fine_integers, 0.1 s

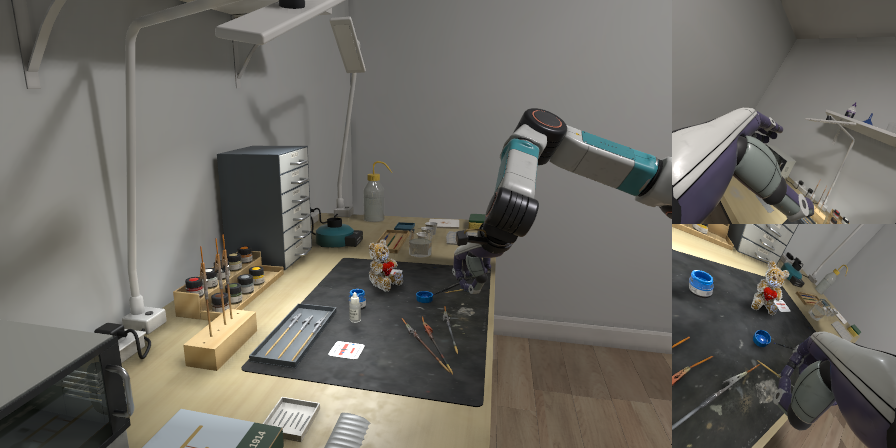R 586 -340 40, 3 -2 -100, -25 -97 1, 0, tips 17 41 102, 20 51 102, 7 33 70, -8 29 64, -17 31 57. L 563 70 352, 50 -86 -11, -81 -41 -41, 93, tips 15 10 122, 21 -103 119, 4 -105 123, -13 -106 119, -28 -101 98. Camera 1251 389 440, -44 -86 -25, -89 46 -3
58552,-33986,3970,31013,-3932,437,0,1738,4118,10239,2036,5124,10208,682,3281,7012,-757,2885,6379,-1729,3060,5673,56293,7024,35244,15386,-14005,17726,9310,1497,968,12203,2127,-10339,11906,399,-10490,12290,-1257,-10562,11937,-2837,-10149,9843

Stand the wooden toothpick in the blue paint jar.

59283,-34356,4873,30729,-1606,91,0,1858,4755,9915,2141,4490,9685,683,3291,7013,-786,2867,6320,-1647,3090,5817,56227,7017,35260,15385,-14010,17729,9310,1497,967,12203,2127,-10338,11906,399,-10490,12291,-1257,-10562,11937,-2837,-10149,9843
